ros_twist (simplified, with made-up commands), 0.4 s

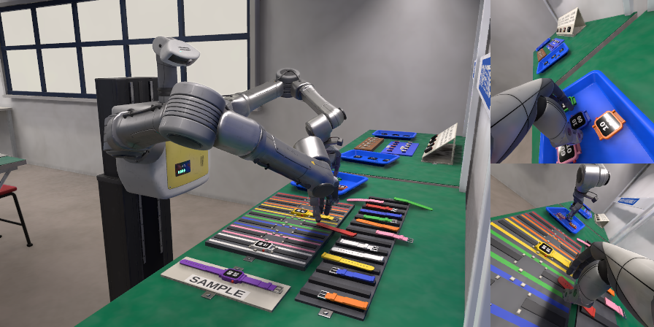R 552 25 47, 1 11 -99, 4 99 11, 29, tips 15 28 134, 26 73 136, 7 73 135, -11 43 71. L 454 474 25, 0 0 -100, -13 -99 0, 28, tips 14 -20 134, 16 -82 136, 6 -47 80, -11 -43 71. Base. Camera 850 -956 444, -47 85 -24, 88 48 -1

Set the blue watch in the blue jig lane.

right_twist: {linear: {x: 0.125, y: -0.230, z: -0.001}, angular: {x: -0.15, y: 0.02, z: -0.07}}
right_gripper: {position: 0.029}
right_thumb: {thumb_x: 0.000, thumb_y: 0.000, thumb_z: 0.000}
right_index: {index_x: 0.000, index_y: 0.000, index_z: 0.000}
right_middle: {middle_x: 0.000, middle_y: 0.000, middle_z: 0.000}
right_ring: {ring_x: 0.000, ring_y: 0.000, ring_z: 0.000}
left_twist: {linear: {x: 0.000, y: 0.000, z: 0.000}, angular: {x: 0.00, y: 0.00, z: 0.00}}
left_gripper: {position: 0.028}
left_thumb: {thumb_x: 0.000, thumb_y: 0.000, thumb_z: 0.000}
left_index: {index_x: 0.000, index_y: 0.000, index_z: 0.000}
left_middle: {middle_x: 0.000, middle_y: 0.000, middle_z: 0.000}
left_ring: {ring_x: 0.000, ring_y: 0.000, ring_z: 0.000}
cmd_vel: {linear: {x: 0.000, y: 0.000}, angular: {z: 0.000}}
